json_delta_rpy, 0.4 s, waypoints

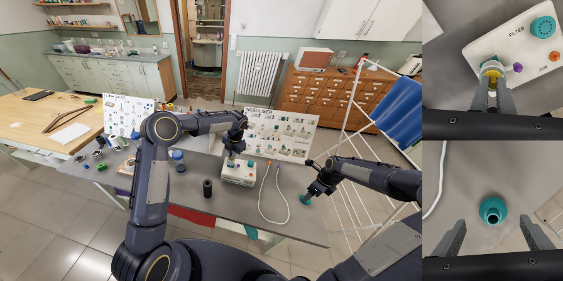R 471 -361 65, 0 0 -100, 72 -69 0, 77. L 541 33 151, 0 0 -100, -56 -83 0, 11. Base. Head 14 43. Camera 54 19 708, 71 18 -68, 25 -97 0

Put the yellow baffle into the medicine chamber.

{"left": {"position": {"x": -0.5, "y": 0.1, "z": -4.8}, "grip": 0.00}, "base": {"forward": 0.1, "left": 0.0, "turn_left": 0.0}}
